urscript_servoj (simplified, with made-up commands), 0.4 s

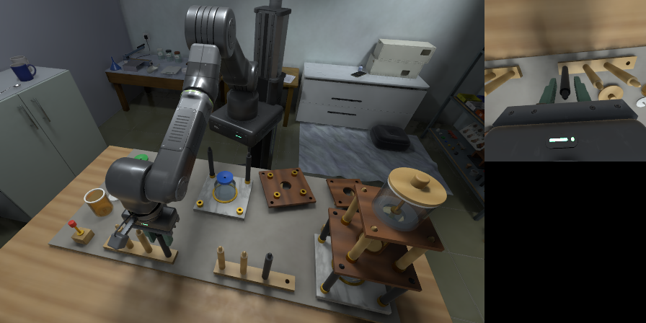R joints -22 64 49 0 67 -1, 713 194 119, 0 0 -100, 39 -92 0, 34. Torso joints 473. Base. Camera 837 521 655, -62 -41 -67, -57 82 2
servoj([-0.3845, 1.1100, 0.8567, -0.0025, 1.1731, -0.0120])
rq_move(175)
set_torso([0.473])
set_base([0.000, 0.000, 0.0000])

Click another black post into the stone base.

servoj([-0.3843, 1.1448, 0.8693, -0.0026, 1.1242, -0.0118])
